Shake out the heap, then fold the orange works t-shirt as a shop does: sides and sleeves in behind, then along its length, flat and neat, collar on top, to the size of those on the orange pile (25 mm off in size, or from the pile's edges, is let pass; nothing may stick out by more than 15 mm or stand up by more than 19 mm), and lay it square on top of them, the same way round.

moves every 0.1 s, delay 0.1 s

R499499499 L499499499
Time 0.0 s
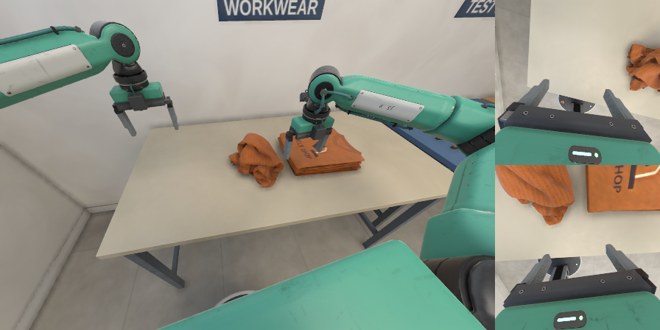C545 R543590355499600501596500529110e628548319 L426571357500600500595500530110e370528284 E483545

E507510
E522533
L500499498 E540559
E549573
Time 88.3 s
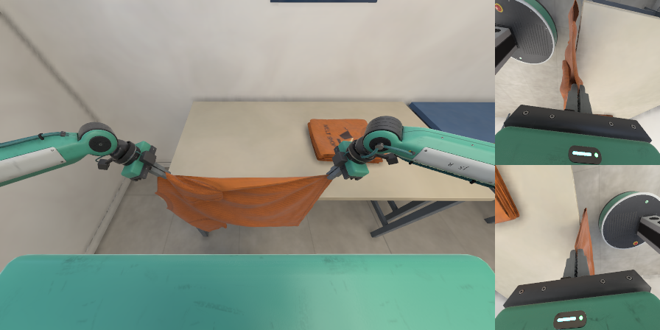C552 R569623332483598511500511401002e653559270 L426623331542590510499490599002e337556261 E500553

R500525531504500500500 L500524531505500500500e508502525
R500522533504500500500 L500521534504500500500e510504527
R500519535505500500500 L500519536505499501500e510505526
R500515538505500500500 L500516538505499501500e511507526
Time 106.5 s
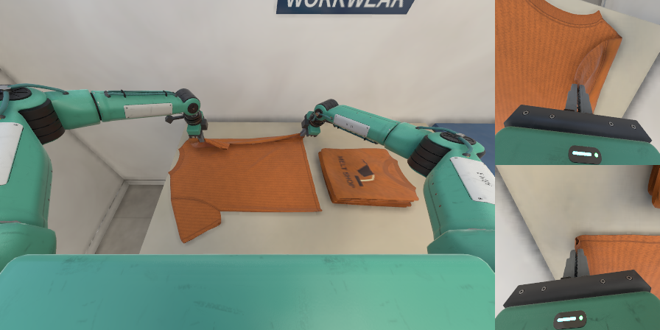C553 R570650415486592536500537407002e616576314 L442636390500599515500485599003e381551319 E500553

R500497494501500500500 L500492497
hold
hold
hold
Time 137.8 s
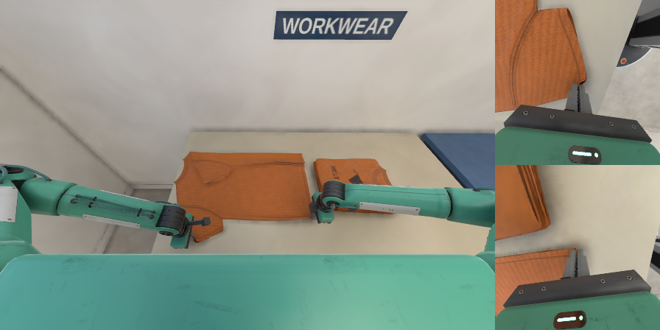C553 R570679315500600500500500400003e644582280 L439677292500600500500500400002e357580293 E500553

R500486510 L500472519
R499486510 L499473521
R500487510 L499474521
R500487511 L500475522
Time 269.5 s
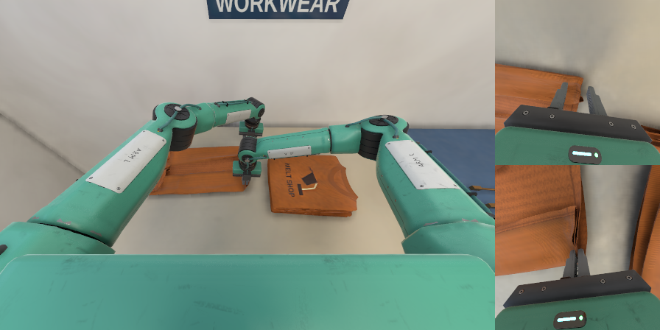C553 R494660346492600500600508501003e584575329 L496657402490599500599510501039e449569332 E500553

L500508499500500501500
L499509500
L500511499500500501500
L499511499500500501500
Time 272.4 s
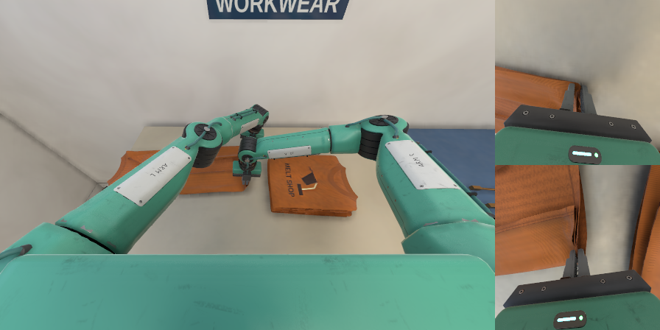C553 R494660347492600500600508501003e584575330 L494665403476597499597524501011e464580327 E500553

L495501497
L495501497
L496502497
L497502497
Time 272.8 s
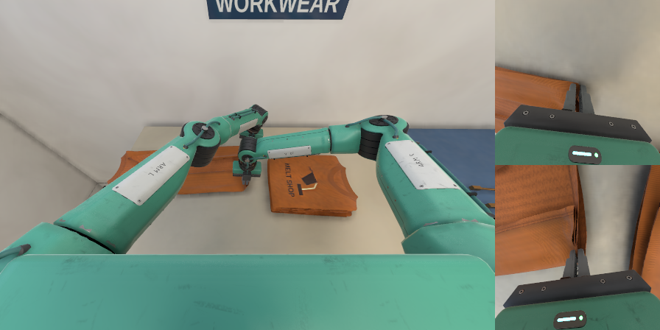C553 R494660347492600500600508501003e584575330 L493665403475597500597525501008e463579327 E500553

hold
hold
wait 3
L498499497500500498500
L498497496500500496500
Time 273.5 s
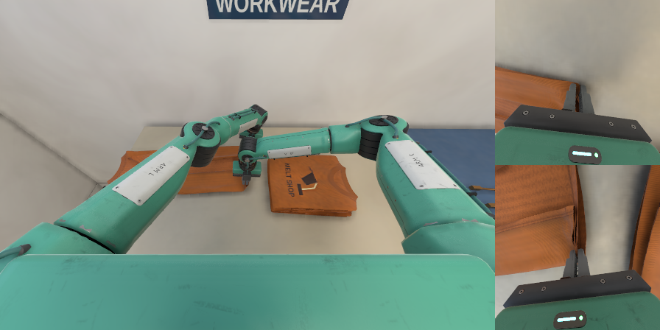C553 R494660347492600500600508501003e584575330 L493665403475597500597525501008e463579327 E500553

L498494497500500495500
R499499499500500499500 L499491497500500494500
L500489497500500493495
L500488498500500493500
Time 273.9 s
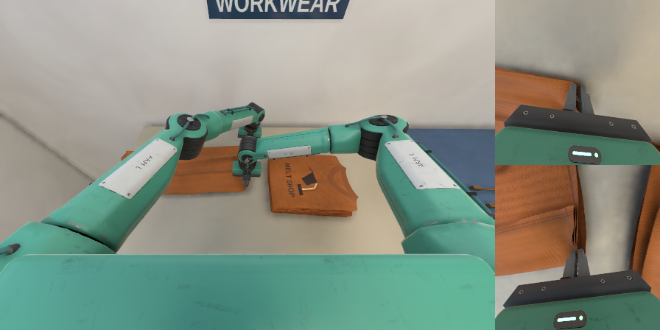C553 R494660346493600500600507501003e584575329 L493663403483598500598517501006e455575330 E500553

L499490498500500495500e490492503
L500493498500500496500
hold
L500498498
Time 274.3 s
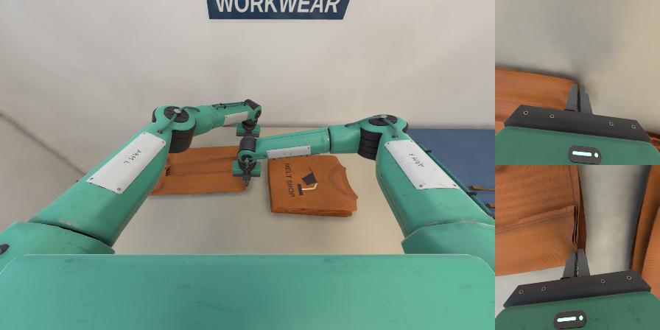C553 R494660346493600500600507501003e584575329 L493660403489599500599511501003e448571332 E500553

hold
hold
R503499499 L502498498501500499500
R506499499500500499500 L505498498501500498500
R509498499500500497500 L509498498500500496500
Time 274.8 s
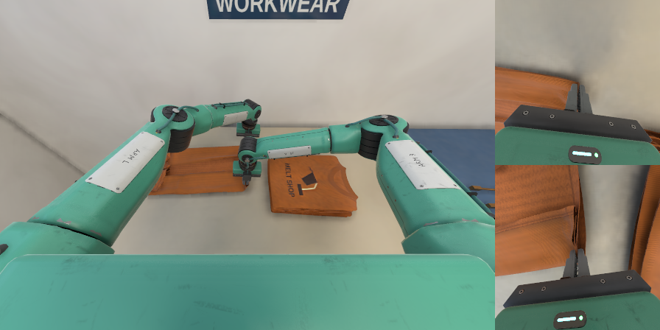C553 R495660346493600500600507501003e584575329 L494660403491600500600509501003e447571332 E500553

R511498498500500497500 L511498497500500495500
R512498497500500497500 L512498497500500495500
R512499497500500496500 L512498497500500495500
R509499498 L510498497500500496500
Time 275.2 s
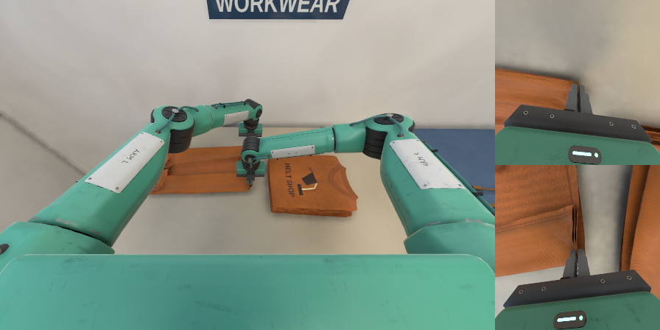C553 R499659346497600500600503501003e586574329 L498659402497600500600503501003e447571332 E500553

R506499499500500498500 L506499498
R503499499 L503499498500500498500
R501499499
hold
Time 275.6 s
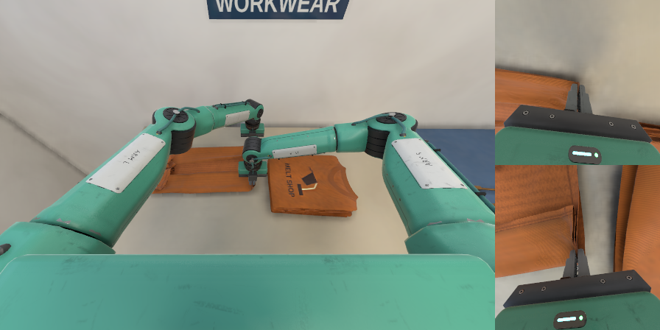C553 R501659346500600500600500501003e587573329 L501659402500600500600500501003e448572332 E500553

hold
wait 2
R495495499 L494495498
R489491499 L488491498
R482486498 L481486498
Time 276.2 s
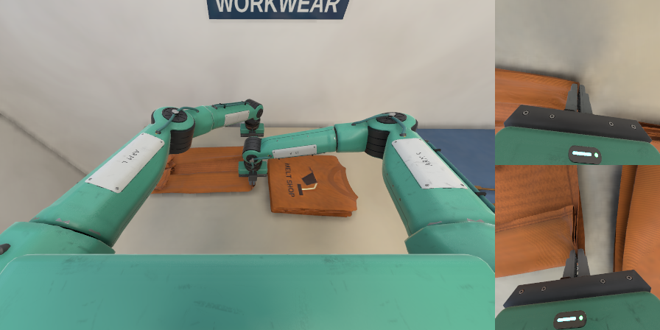C553 R501659346500600500600500501003e587573329 L500659402500600500600500501003e446571332 E500553

R478484498 L478483498500500500500
R476482498 L476481498e477485503
R477481498 L477481497e478485502
R478480497 L477480497e479485502
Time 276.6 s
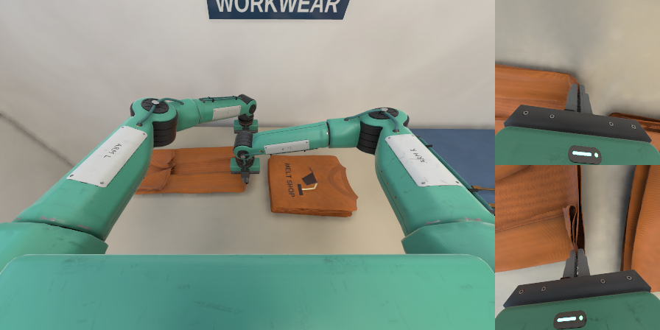C553 R493653346500600500600500501003e581570331 L492653402500600500600500501003e436565334 E500553

R478480497 L478480497
R479480498 L478480497
R478480498 L478479498
R479481498 L478480498
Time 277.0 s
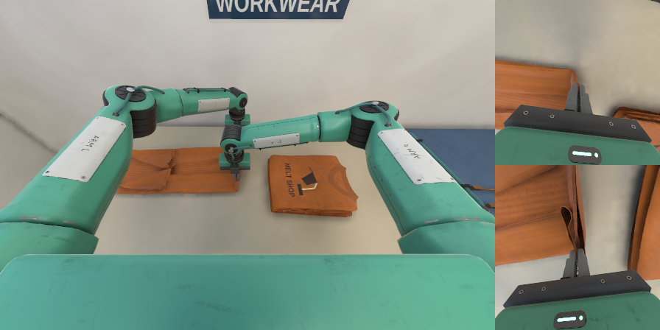C553 R484645345500600500600500501003e573567333 L483645401500600500600500501003e426558334 E500553

R479480497 L479479498
R479480498 L479480497
R480480498 L479479497e485487498
R479480497 L479480498
